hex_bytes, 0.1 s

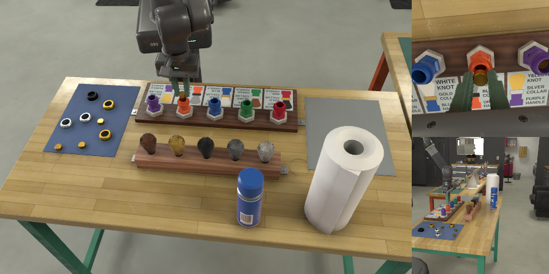R -113 692 743, 0 100 0, -99 0 14, 18. Camera 1566, -5 77 64, 100 6 0

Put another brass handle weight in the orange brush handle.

8007FB817800800800E0D
